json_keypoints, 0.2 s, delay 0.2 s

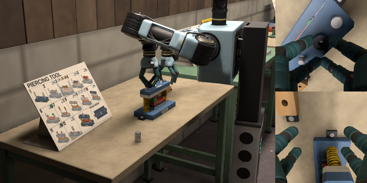R 363 -239 119, 0 0 -100, -99 16 0, 66, tips 19 -41 131, 19 41 131, -19 41 131, -19 -41 131. L 379 -21 159, -1 1 -100, 87 50 0, 18, tips 19 17 130, 19 -17 131, -19 -6 127, -19 5 127. Base. Camera -236 1608 665, 37 -88 -30, -92 -38 -1
{"right": {"points": [362.3, -239.1, 239.4, 405.2, -245.6, 119.5, 320.1, -231.5, 119.3], "thumb": [19.1, -41.3, 131.5], "index": [18.6, 41.1, 131.1], "middle": [-18.6, 41.3, 131.0], "ring": [-18.6, -41.3, 131.1]}, "left": {"points": [379.9, -21.9, 279.0, 395.5, -11.4, 159.0, 362.8, -30.1, 159.1], "thumb": [18.9, 16.8, 130.2], "index": [18.6, -17.1, 130.8], "middle": [-18.6, -6.0, 126.7], "ring": [-18.6, 5.0, 126.7]}, "base": [0.0, 0.0, 0.000]}

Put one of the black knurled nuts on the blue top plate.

{"right": {"points": [362.3, -239.5, 239.5, 405.5, -245.9, 119.6, 320.0, -231.8, 119.4], "index": [18.6, 41.9, 131.1], "middle": [-18.6, 41.6, 131.1], "ring": [-18.6, -41.5, 131.1]}, "left": {"points": [363.6, -21.2, 277.3, 372.2, -26.2, 157.2, 353.7, -14.8, 157.4], "thumb": [18.9, -8.3, 117.1], "index": [18.6, 21.0, 105.8], "middle": [-18.6, 18.1, 109.7], "ring": [-18.6, -19.2, 109.6]}, "base": [-0.1, 0.0, 0.000]}
